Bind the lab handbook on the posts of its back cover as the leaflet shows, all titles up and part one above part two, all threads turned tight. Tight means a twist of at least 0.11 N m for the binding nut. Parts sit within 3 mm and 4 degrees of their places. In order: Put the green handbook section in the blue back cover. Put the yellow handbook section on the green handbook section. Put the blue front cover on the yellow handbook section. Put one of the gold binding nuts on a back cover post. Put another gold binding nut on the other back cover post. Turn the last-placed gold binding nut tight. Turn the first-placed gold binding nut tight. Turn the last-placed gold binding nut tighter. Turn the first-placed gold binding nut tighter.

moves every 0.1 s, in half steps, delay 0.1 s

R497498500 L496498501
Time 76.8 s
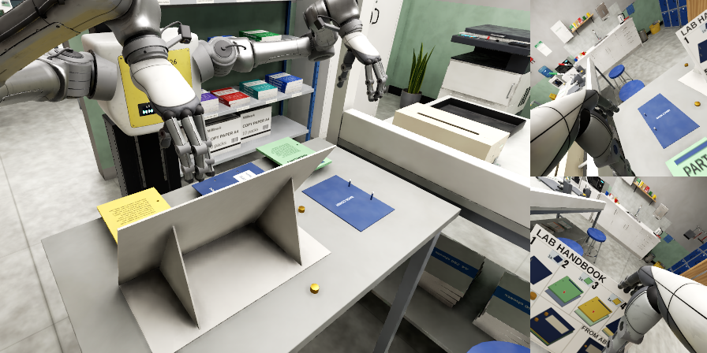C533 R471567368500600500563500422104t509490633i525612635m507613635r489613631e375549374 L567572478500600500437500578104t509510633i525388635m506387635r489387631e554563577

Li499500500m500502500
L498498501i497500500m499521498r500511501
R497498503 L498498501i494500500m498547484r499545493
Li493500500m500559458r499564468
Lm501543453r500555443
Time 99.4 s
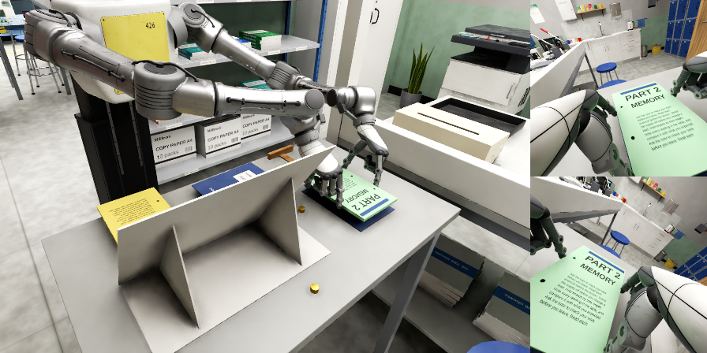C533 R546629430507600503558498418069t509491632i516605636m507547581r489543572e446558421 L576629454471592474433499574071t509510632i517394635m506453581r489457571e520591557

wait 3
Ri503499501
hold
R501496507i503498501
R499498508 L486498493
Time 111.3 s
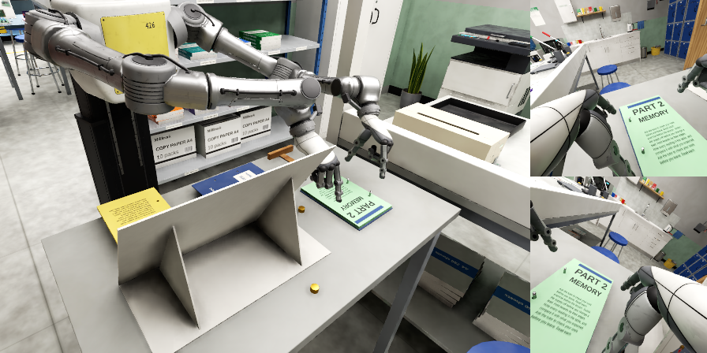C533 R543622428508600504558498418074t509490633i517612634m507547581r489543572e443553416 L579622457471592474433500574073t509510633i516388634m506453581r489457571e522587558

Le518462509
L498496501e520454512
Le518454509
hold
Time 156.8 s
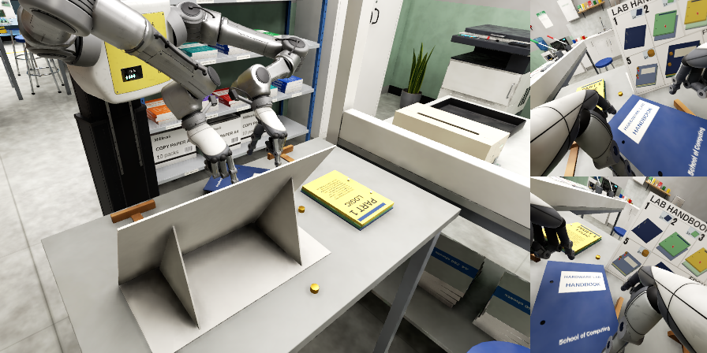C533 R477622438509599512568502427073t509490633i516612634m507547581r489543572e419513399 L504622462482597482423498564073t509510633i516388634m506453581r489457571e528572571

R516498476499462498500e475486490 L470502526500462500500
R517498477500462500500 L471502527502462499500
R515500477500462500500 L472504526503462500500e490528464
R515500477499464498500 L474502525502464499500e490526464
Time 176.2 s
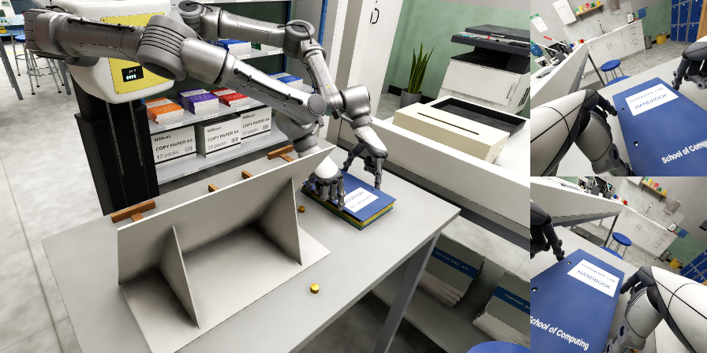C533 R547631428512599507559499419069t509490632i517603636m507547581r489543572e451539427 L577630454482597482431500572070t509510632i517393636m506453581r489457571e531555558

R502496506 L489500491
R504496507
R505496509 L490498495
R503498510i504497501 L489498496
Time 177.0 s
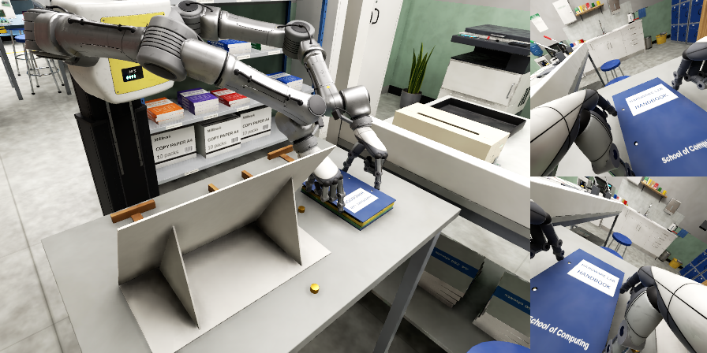C533 R547631428512599507559499419070t509490632i517605636m507547581r489543572e451539428 L577631454482597482431500572070t509510632i516393635m506453581r489457571e531556558

R500496506i503500500 L485498492i504506502
L488500492i504507502
R505496506i503500500
L489500493i504508502
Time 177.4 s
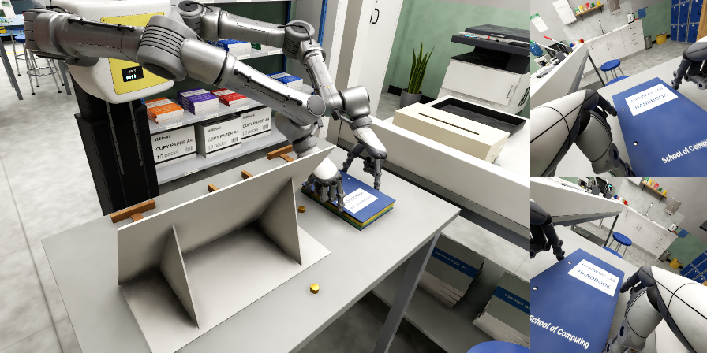C533 R547631428512599507559499420070t509491632i517606636m507547581r489543572e451539427 L577631454482597482431501572070t509509632i516393636m506453581r489457571e530556558

R504498507 L489500493
R502500509i503499501 L486502493
R501502507i503498501 L486502493
L486502493i504508502
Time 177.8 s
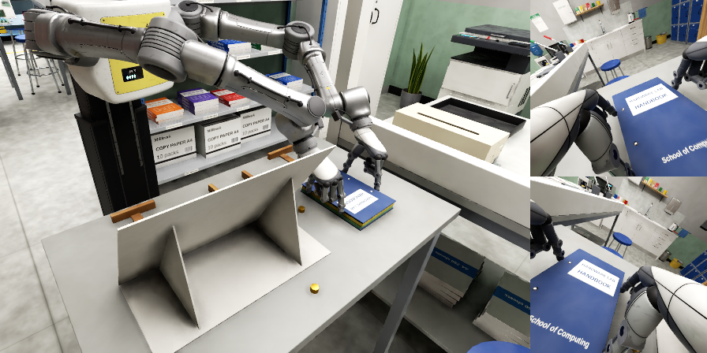C533 R547632428512599507559499420070t509491632i517606636m507547581r489543572e451539428 L578632454482597482431501572070t509510632i516394636m506453581r489457571e530556558

hold
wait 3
Ri502499500
hold
hold
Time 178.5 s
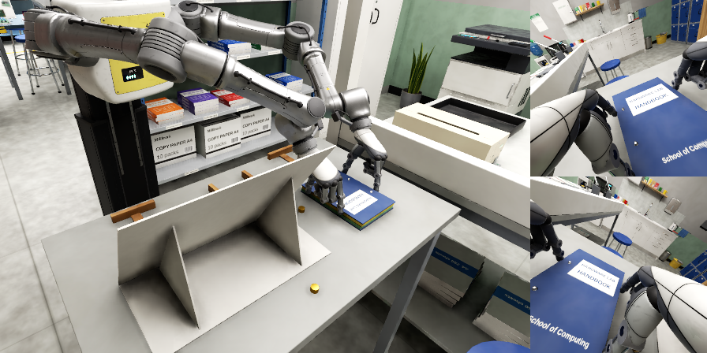C533 R547632428512599507559499420069t509491632i517605636m507547581r489543572e451540428 L577632454482597482431501572070t509510632i516394636m506453581r489457571e530557558

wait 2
R504496507i503498501
R501498507 L488500495
R498498504i503497501 L492500497
R493496501 L496498501e500498487
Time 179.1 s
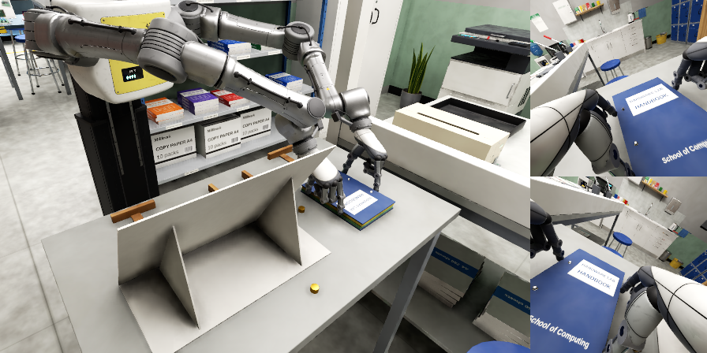C533 R547633428512599507559499420069t509491632i517605636m507547581r489543572e451540428 L578632454482597482431501572070t509509632i517395636m506453581r489457571e530557558

R489494496i502497501 L498498504
R488494495 L501496507
R488492492t500498500i501498500 L502494509t500502500
R488488492t500497500i499504499 L505486509t499503500i501501500
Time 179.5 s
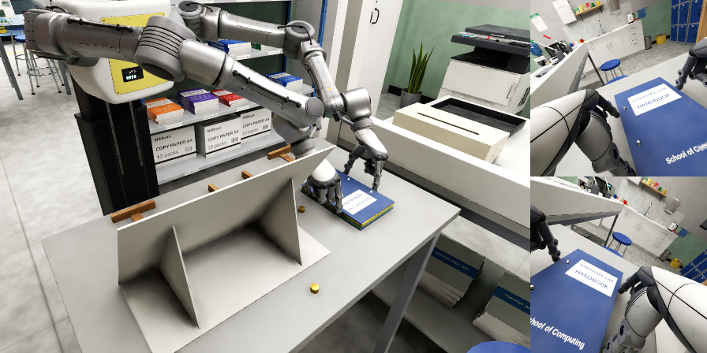C533 R546632427512599507559499419065t509494633i519602637m507547581r489543572e450539426 L579632455482597482431501573063t509506633i520401638m506453581r489457571e530556558

R489472493t500496500i498509498 L504472507t499503500i497491498
R492458497i498509498 L501458504i497487497
R493452498i499505498 L497452503i497489497
R494454500 L496454501i498495498
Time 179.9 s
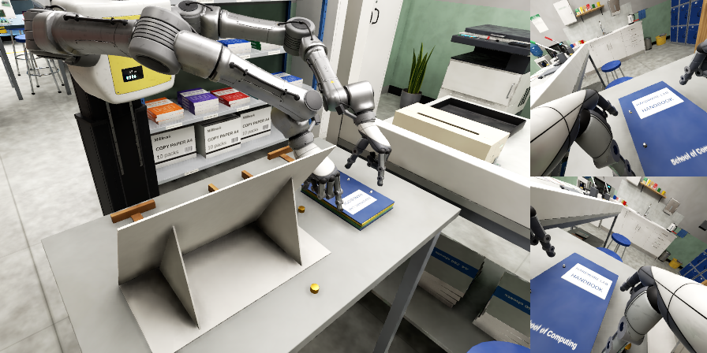C533 R545626426512599507559498419073t509490633i517611635m507547581r489543572e449535424 L580627456482597482431501573072t509510633i518391635m506453581r489457571e531553559

R494472500 L497470500
hold
R497498500 L497498500
hold
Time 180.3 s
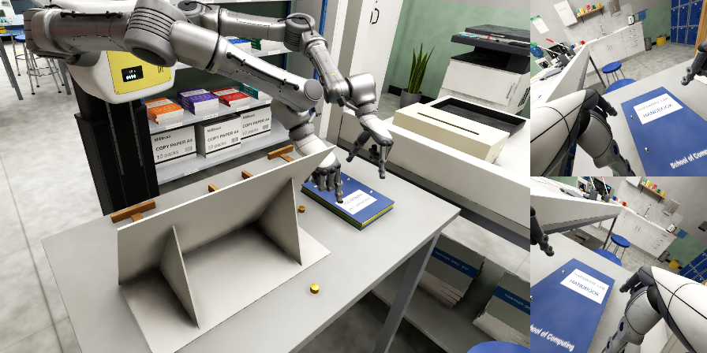C533 R544622426512599507559499419071t509490633i517607636m507547581r489543572e447531423 L580622456481597482431501573071t509510633i516393636m506453581r489457571e531550560

hold
hold
L493496501
R494498500 L492496499
hold
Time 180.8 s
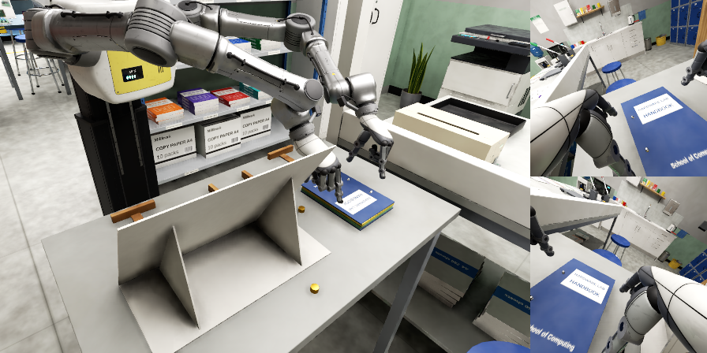C533 R544622426512599507559499419071t509490633i517607636m507547581r489543572e447531423 L580622456482597482432501573071t509510633i516393636m506453581r489457571e531550561

hold
hold
R479482500500496503500e493482495 L482498491502502499500t501495501i500500499
R460464503500492503500e479458481 L466500479502506496500t501492501i500504500
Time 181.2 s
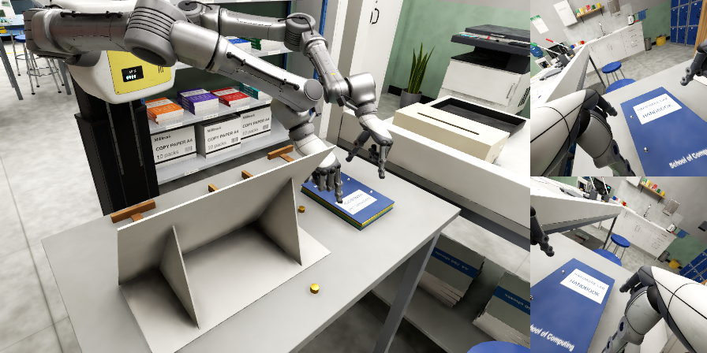C533 R543621426511599507560499420071t509490633i517607636m507547581r489543572e447529423 L579622456481597482432500573069t509509633i516394636m506453581r489457571e531550560

R442444502497486503500 L449502468505510493500t502489500i500506499
R428432501498484504500 L435504461506512492500t502490500i500504499e497500469
R420424502497482505500 L428502456505512490500t502491499i500503498
R416422503497480505500 L426500453505512490500t502491496i500504499
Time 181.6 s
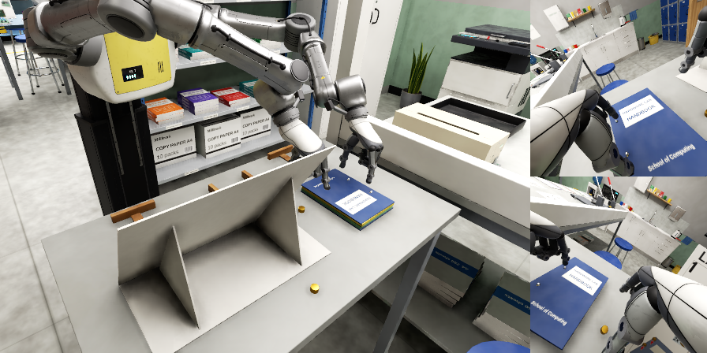C533 R532610426509599507567499426071t509490633i517607636m507547581r489543572e440517418 L569623449485598486437501578054t511497634i516401636m506453581r489457571e531550558

R416422506497480505500 L427502454505514490500t502490493i500507496
R415420505498480507500 L429498453503514492500t503490490i500510493
R415420505498480507500 L429498453505514490500t503490491i500510490e492502457
R415420505495480507500 L426498453505514490500t502490495i500510491e491498452
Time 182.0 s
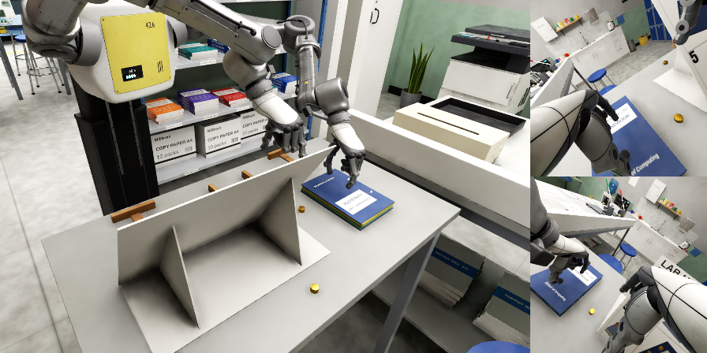C533 R515595427506600505577498436071t509490633i517607636m507547581r489543572e426501410 L555623440490599491444502583036t514484626i516411630m506453581r489457571e530551552

R415420505495480507500 L426500453505514490500t502492498i501510495
R415422505497480505500 L427502454503514492500t501494500i501510498
R419426506497480505500 L431512456502512490500i500504500
R426428505497482505500 L435520458502512490500i500504500
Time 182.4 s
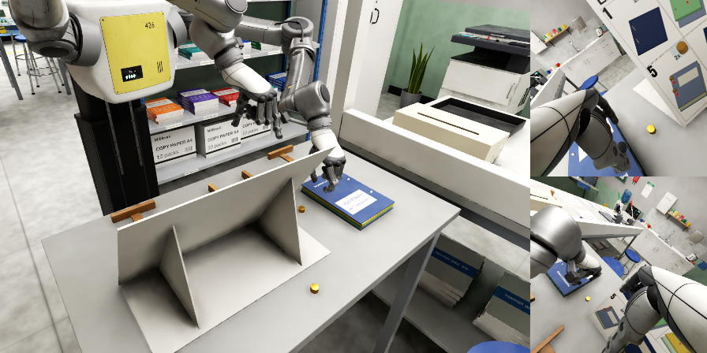C533 R496577428503600501586498449071t509490633i517607636m507547581r489543572e403488404 L539624429498600495454503589020t516475622i517424624m506453581r489457571e528552541

R439440505497486505500e433476489 L446524467502510493500t499503502i500501500
R453456503498488504500e452486493 L462520477502508496500t499505500i500503500m500500499r500500499
R474476504 L478512490t500499500i500501500r501500500
Lt500496499r500500499
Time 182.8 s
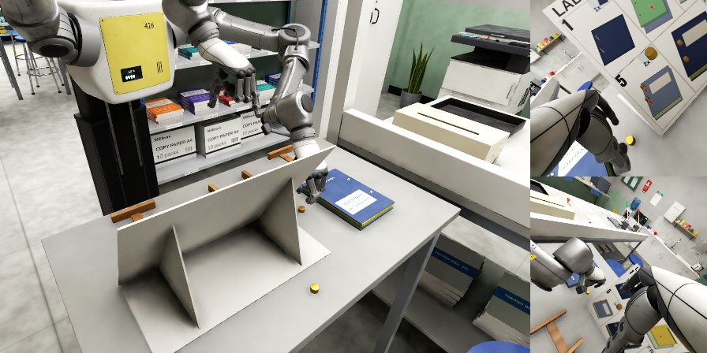C533 R486568428501600500590499456071t509490633i517607636m507547581r489543572e392483402 L531628423501600497459503591022t515477623i517426624m507453580r489457571e525556535

Lt501496499m500500499
Lt500497499i500501499
Li500501500m500500501r500500501
Lt500499500
R498498504 L500498503
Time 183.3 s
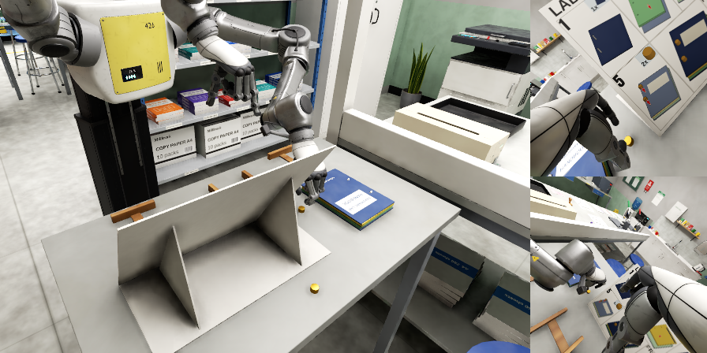C533 R487568428500600500590500456071t509490633i517607636m507547581r489543572e392483402 L531629423501600497459504591017t516473622i517426623m507453579r489457571e526556535

hold
hold
hold
L500498503
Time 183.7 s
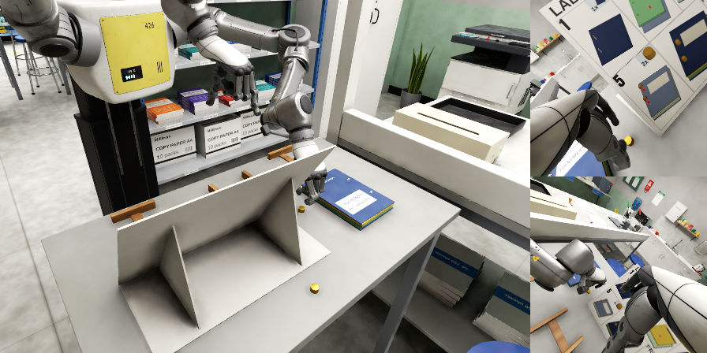C533 R487568428500600500590500456071t509490633i517607636m507547581r489543572e392483402 L531629424501600497459504591016t516472622i517426624m507453580r489457572e526556535

hold
L498506501
L498520504
L498528504
L498528504
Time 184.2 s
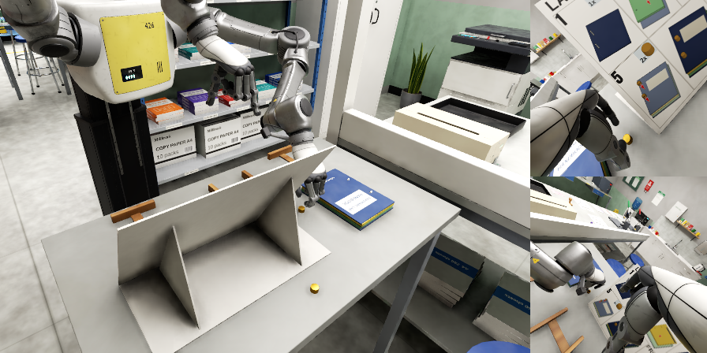C533 R487568428500600500590500456071t509490633i517607636m507547581r489543572e392483402 L532632424501600497459503591016t516472622i517426624m507453580r489457572e525558535

L497524503e495514491
L498520501
L498518501
L500518503
